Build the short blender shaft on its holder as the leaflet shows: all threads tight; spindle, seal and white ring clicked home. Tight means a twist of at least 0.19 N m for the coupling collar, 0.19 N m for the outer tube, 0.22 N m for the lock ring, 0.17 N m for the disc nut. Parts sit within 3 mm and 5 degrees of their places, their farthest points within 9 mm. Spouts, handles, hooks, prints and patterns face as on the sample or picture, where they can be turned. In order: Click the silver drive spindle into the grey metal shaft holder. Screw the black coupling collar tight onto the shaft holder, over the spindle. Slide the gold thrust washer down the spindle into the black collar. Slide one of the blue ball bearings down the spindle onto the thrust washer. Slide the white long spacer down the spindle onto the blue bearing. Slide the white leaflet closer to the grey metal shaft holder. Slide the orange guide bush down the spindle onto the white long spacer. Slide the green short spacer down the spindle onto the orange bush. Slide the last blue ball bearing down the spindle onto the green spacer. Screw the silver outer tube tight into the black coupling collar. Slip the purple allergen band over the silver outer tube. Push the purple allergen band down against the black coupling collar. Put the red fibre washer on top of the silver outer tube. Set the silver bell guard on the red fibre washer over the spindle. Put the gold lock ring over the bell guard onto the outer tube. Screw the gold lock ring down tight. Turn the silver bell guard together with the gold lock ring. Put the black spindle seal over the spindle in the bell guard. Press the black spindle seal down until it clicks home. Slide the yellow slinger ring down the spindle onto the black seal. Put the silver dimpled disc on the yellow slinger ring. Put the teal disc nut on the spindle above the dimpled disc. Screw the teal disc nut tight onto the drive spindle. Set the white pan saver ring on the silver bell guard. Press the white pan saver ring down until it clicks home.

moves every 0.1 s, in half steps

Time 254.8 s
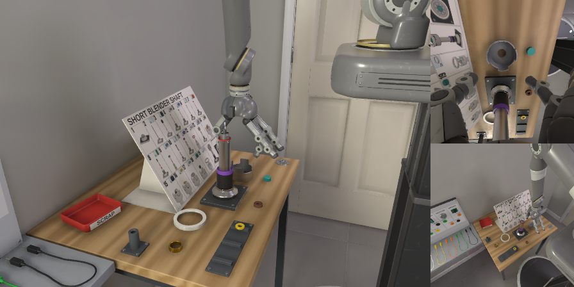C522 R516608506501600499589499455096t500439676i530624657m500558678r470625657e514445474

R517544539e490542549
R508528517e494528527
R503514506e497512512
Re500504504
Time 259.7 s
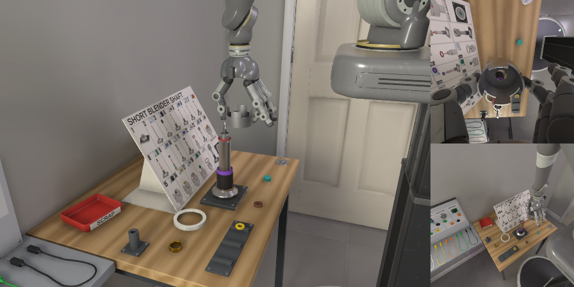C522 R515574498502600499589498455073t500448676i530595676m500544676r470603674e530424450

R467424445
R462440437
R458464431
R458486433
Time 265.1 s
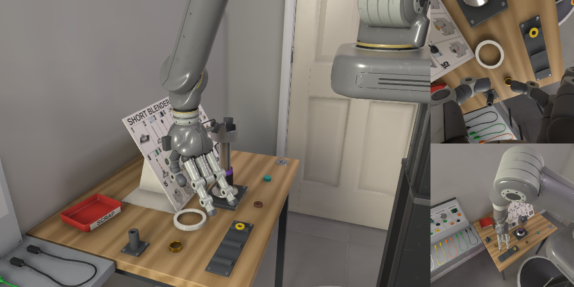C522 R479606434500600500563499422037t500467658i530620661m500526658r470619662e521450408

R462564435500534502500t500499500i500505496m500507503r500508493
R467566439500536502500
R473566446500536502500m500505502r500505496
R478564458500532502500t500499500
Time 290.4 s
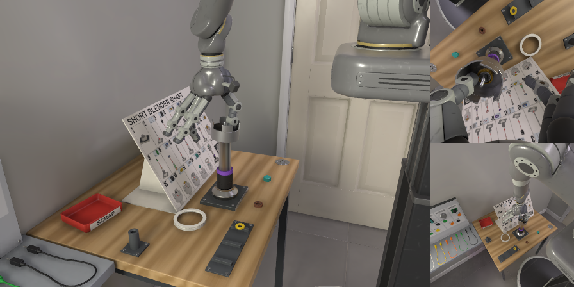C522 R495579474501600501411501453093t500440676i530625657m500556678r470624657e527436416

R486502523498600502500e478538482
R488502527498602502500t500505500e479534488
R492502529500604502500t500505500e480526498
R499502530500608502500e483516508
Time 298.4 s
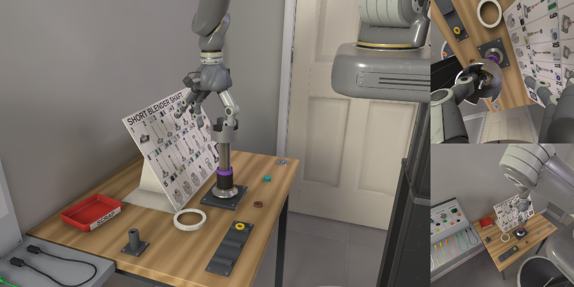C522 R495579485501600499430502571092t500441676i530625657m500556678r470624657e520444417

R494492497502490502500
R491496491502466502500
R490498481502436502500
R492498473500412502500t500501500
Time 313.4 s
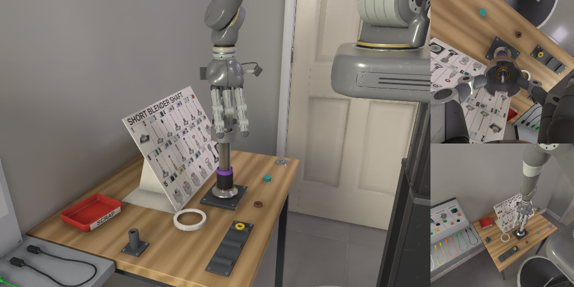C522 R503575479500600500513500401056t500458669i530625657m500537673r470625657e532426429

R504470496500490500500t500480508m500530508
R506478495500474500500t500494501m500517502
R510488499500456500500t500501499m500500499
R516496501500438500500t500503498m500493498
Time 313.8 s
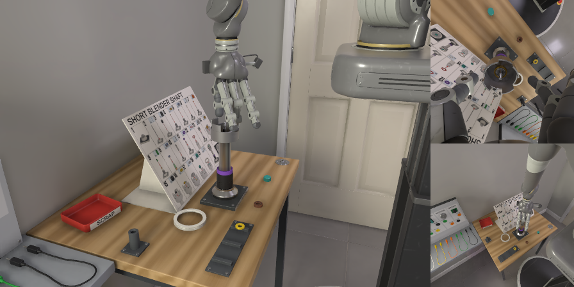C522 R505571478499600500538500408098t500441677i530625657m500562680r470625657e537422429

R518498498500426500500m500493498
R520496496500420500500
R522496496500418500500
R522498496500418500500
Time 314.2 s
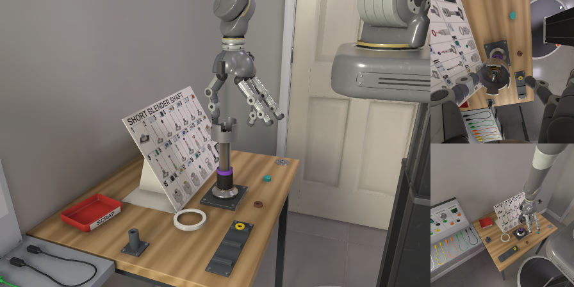C522 R510570477500600500585500447092t500441676i530625657m500556678r470625657e541417435

R520498498500420500500
R516498499500430498500
R516498497500444498500t500503500
R510500497500462500500t500503500
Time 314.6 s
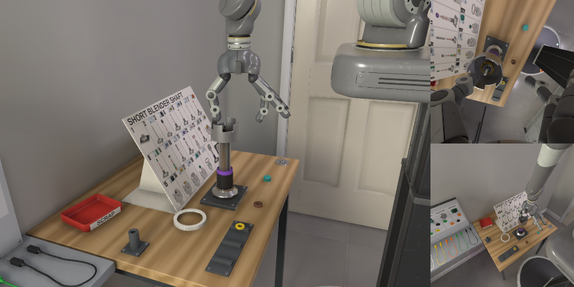C522 R513569477500600500600500494093t500440676i530625657m500556678r470625657e544414441

R504500500500478500500t500501500
R502500500500490500500
hold
hold
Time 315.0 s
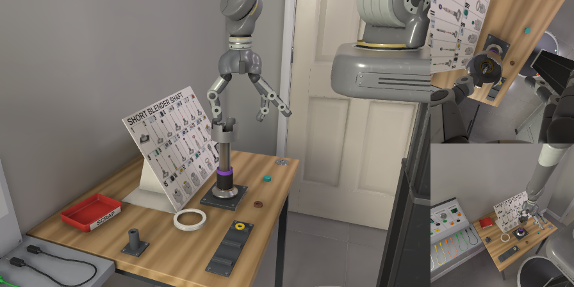C522 R513569477500600500600500501092t500441676i530625657m500556678r470625657e545413442

hold
hold
R502508500
R502518500
R500530500
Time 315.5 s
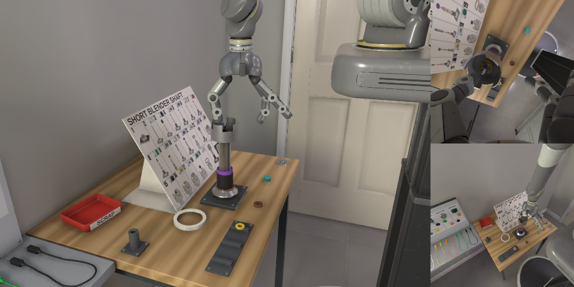C522 R514571477500600500600500501092t500441676i530625657m500556678r470625657e543415442

R498536500
R500532500
R500522500
R500516500
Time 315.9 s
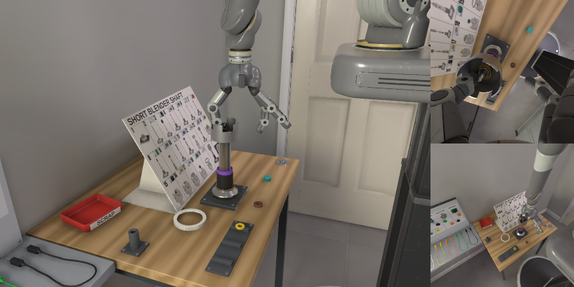C522 R513578477500600500600500501092t500441676i530625657m500556678r470625657e537418446

R500512500
hold
hold
R499504492500524498500
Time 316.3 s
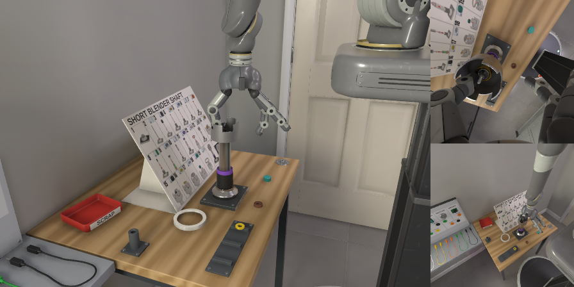C522 R513579477499600500600501501092t500441676i530625657m500556678r470625657e536419447

R495504484500550498500
R490504479500570498500
R488504477500586498500
R484504481500592498500
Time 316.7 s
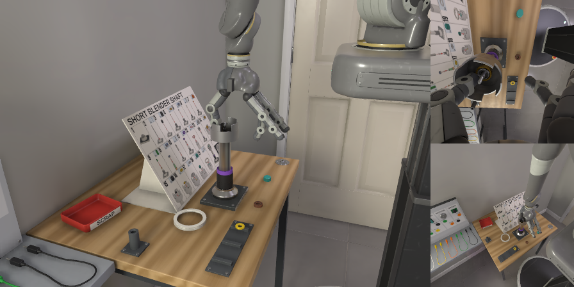C522 R511580472499600500588501453093t500441676i530625657m500556678r470625657e535420439

R481504486498592498500t500501501
R477504488498590498500
R475504492498590496500
R475504494498590496500
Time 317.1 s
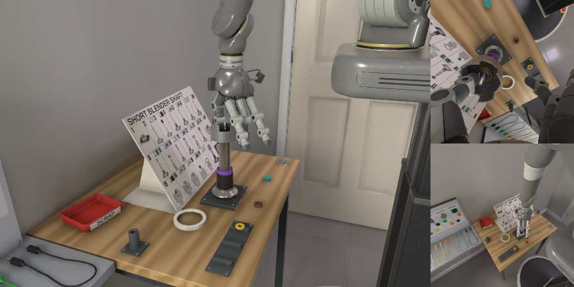C522 R506579469499600501538501408091t500442676i530625657m500556678r470625657e534424428

R476506498498590498500
R474506502496590498500
R474504506496592498500
R475504508496592498500t500502500e479536466
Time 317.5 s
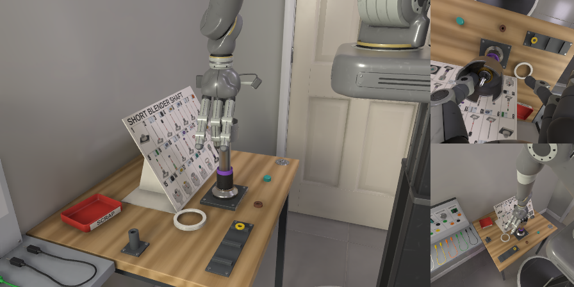C522 R500580470500600501471501404094t500440676i530625657m500556678r470625657e531430421

R479502510498592500500e478542458
R483502514498594500500e478548456
R483504517496596502500t500503500e477546470
R488504521498598502500e479530492
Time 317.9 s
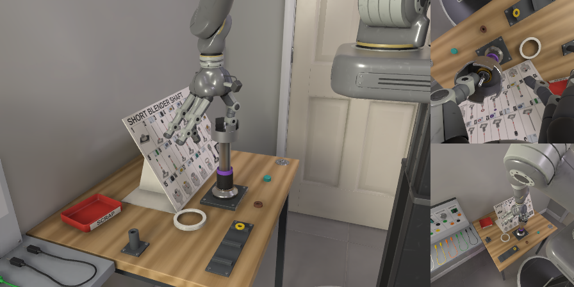C522 R495579473501600501416501446092t500441676i530625657m500556678r470625657e526440411

R490506525498600502500e479516512
R492506529496602502500t500501500e480512520
R497504530498602504500e484510519
R503504530500604504500e486506519
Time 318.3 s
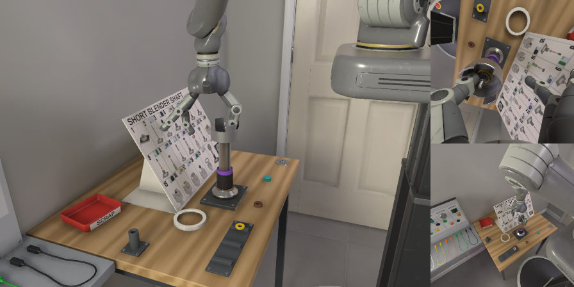C522 R493580480502600500402502519093t500441676i530625657m500556678r470625657e522443413

R504504528500594504500e488504519
R504502522498576504500e491502515
R503504512500552504500t500503500
R500504504502526504500
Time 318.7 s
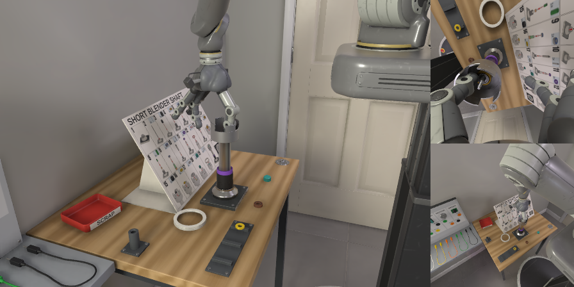C522 R495580485501600499428502569093t500440676i530625657m500556678r470625657e520444417

hold
hold
R498494500
R498482500t500503501
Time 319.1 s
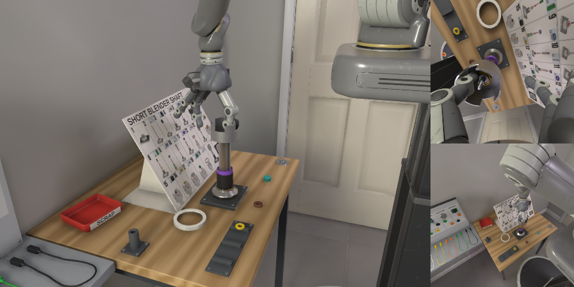C522 R495579485501600499430501571092t500441676i530625657m500556678r470625657e520444417

R500464500
R502452500t500499500
R500458500500500500500
R500474498500496498500t500502500m500496500
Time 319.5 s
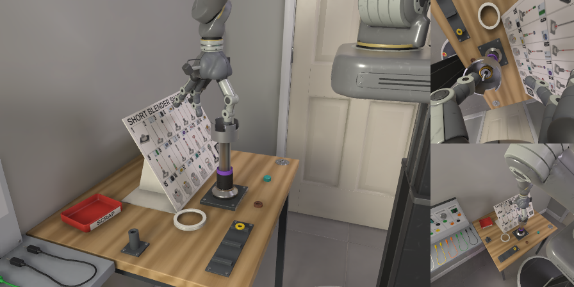C522 R495570485500600500430500571091t500442676i530625657m500556678r470625657e525438415

R506490495500474500500t500511498m500488497
R513500491500450500500m500488496
R515504491500430500500t500512493m500488491e511480511
R515504491500414500500t500511488m500488484e512478517
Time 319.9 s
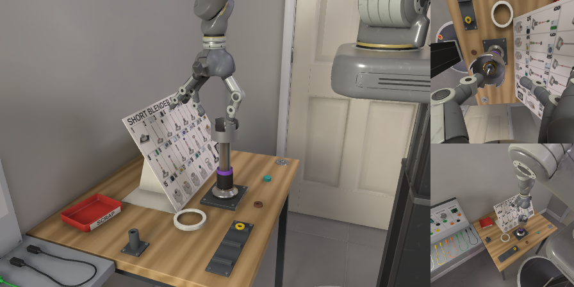C522 R497570483500600500410500543068t500453674i530625657m500543674r470625657e528435416

R513504493500408500500t500511484m500495492
R513504491500408500500t500504492m500496492
R515504489500408500500m500498496
R513504491500408500500t500499500
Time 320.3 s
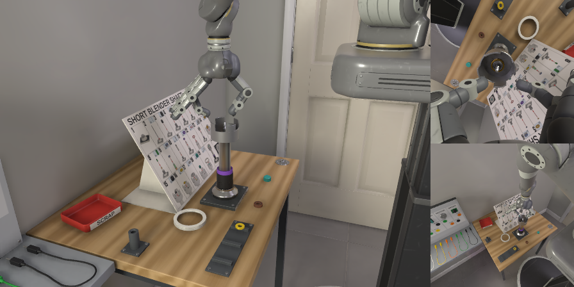C522 R500570481500600499404500474050t500462661i530625657m500535662r470625657e531431419

R513504491500408500500t500500499
R515504491500406500500t500501498
R515504491500404500500t500501502i500499501m500497499r500499501
R508502495500402502500t500498503i500499500m500501500r500500499
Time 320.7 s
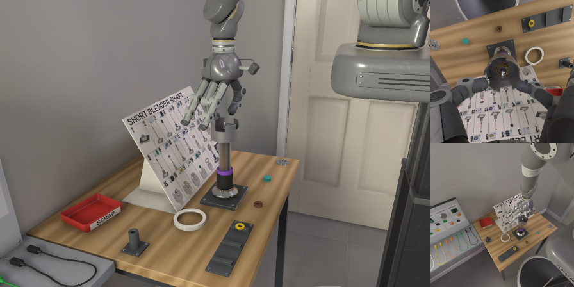C522 R503571479500600499446500416048t500462659i530625657m500534660r470625657e533427423

R502500498500400500500t500501499i500499500
R500500500502400500500i500501499r500501499
R500500500500400500500
R502500500500400500500
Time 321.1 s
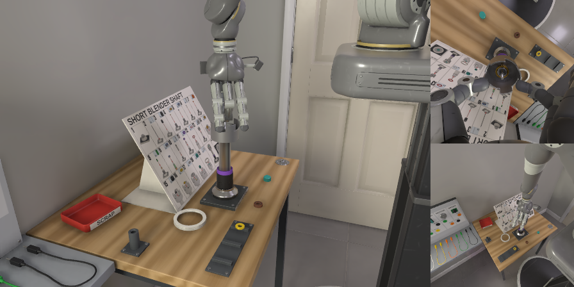C522 R504571478500600500520500402048t500463659i530625656m500535660r470625656e535423428

R500500502500400502500
R500500500500398500500
R500500500500396500500
R498500500500394500500
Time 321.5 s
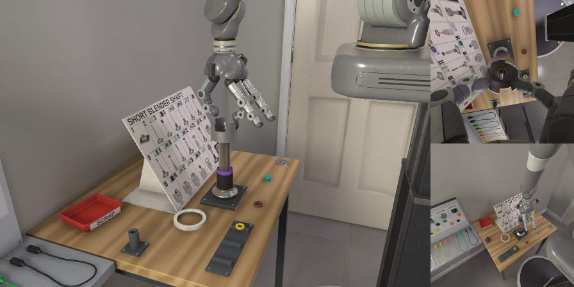C522 R503572479500600500584500446048t500464658i530625656m500535660r470625656e536420435

R500500500500394500500
R500500500500408500500
R502498500500428500500
R500498500500456500500
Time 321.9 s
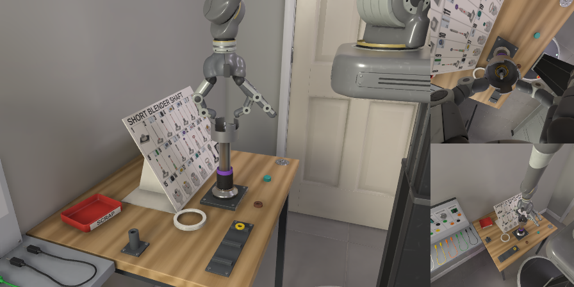C522 R503571479500600500599500513048t500464658i530625656m500535660r470625656e538418441

R500500500500482500500
hold
hold
R500500500500504502500
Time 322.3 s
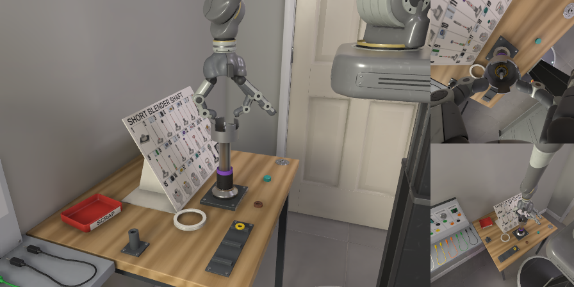C522 R503571479500600500598500521048t500464658i530625656m500535660r470625657e538418442

R500500500500510502500
R500500500498518500500
R500502500498534500500
R500504500500548500500
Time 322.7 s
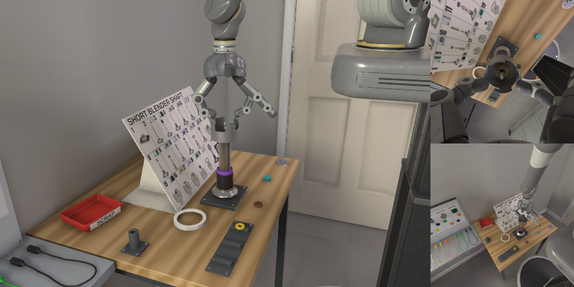C522 R503572479500600499600501506048t500464658i530625656m500535660r470625657e538418441

R502504500500558500500
R502506498500560500500
R500514500500544500500
R498524500500524500500
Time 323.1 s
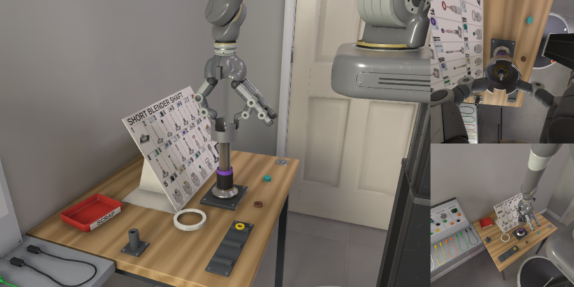C522 R504573478499600500594500466048t500464658i530625656m500535660r470625657e536420438

R500528500500510500500
R502526500
R502514500500500500500
R500504500
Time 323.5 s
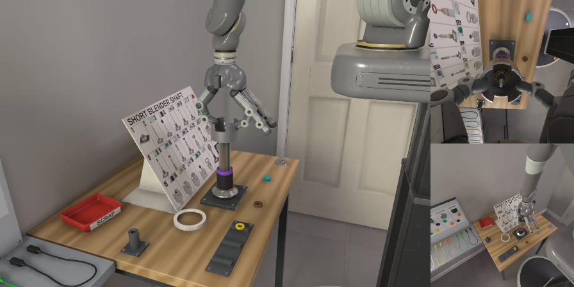C522 R504579478500600500592500461048t500464658i530625656m500535660r470625657e532423439

hold
hold
R500500500500508500500
R500500500500518500500t500499500
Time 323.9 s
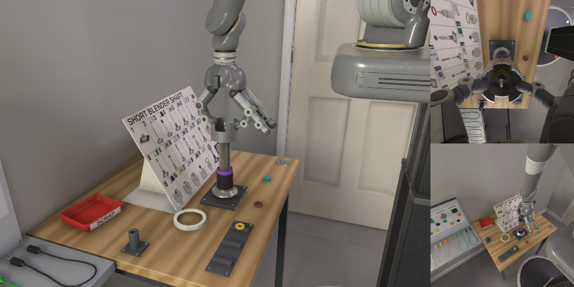C522 R503579478499600500590500457048t500464658i530625656m500535660r470625657e532423439

R500500500500526500500
R500500500500532500500
R500500502500536500500
R500500502500538500500
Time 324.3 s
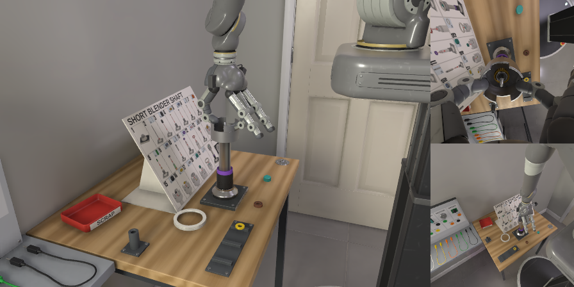C522 R503579478499600500578500437049t500463658i530625656m500535660r470625657e531424436

R500500502500538500500m500499500
R502500502500538500500t500500499
R502500502498534500500
R502500502498526500500
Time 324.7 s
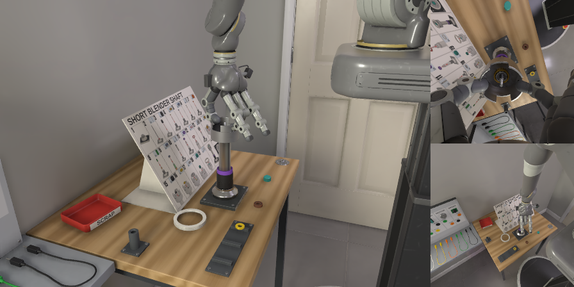C522 R503579478500600499561500421049t500463657i530625656m500535660r470625657e531425434

R500500502500518500500m500499501
hold
Rt500500501
Rm500499500
R502500502500510500500
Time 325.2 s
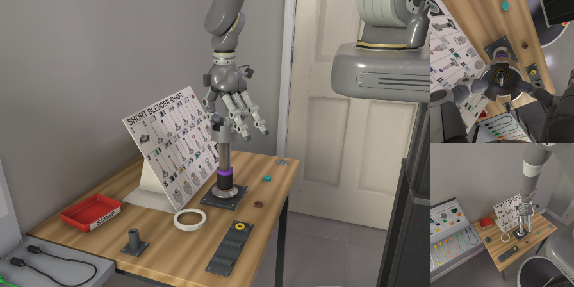C522 R503579478500600500559500419049t500463658i530625656m500535660r470625657e530425434

R502500502500520500500t500500501
R500502502500536500500
R500502502500552500500
R502502502500560500500t500500501
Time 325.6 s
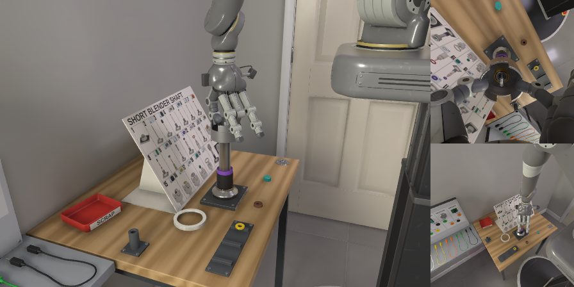C522 R503578478500600500543500410049t500463658i530625656m500535661r470625657e530426432

R502502502500556502500
R502502502500546500500
R502502502498532500500t500500501m500499499
R502502500
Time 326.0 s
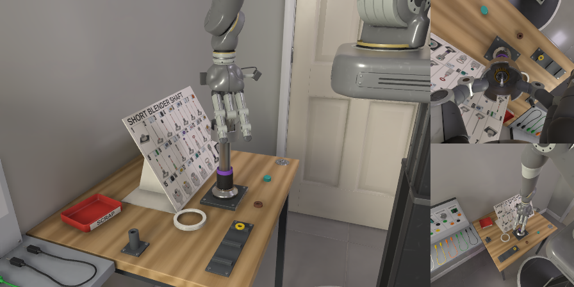C522 R503578478500600500518500402049t500463659i530625656m500535660r470625657e530427430

Rt500499502
Rt500499502
R502502500500508500500
R502502500500520500500m500498499
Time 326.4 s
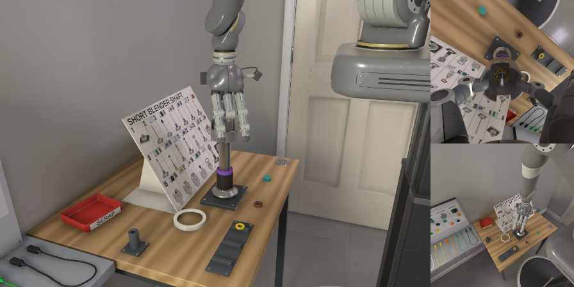C522 R503578478499600500515501401049t500463659i530625656m500535660r470625657e530427430

R502502500498534500500
R502502500498548500500
R502502500498560500500
R502502500498558500500
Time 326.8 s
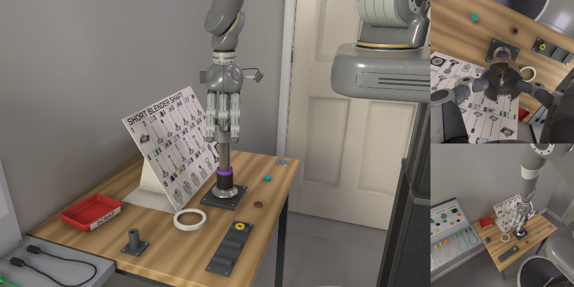C522 R503578478500600501489501401049t500463660i530625656m500535660r470625657e530428428

R502502502498550500500
R502502502498536500500
hold
R502502500
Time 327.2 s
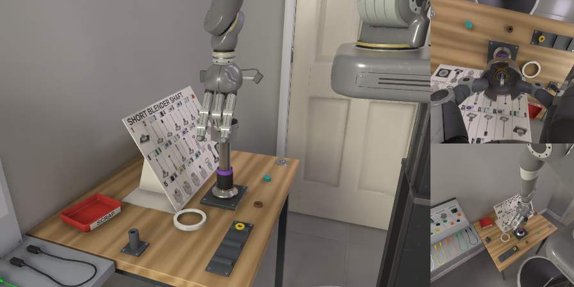C522 R503578478500600501473501404048t500463660i530625656m500535660r470625657e529429426

hold
hold
hold
R502502500498522500500
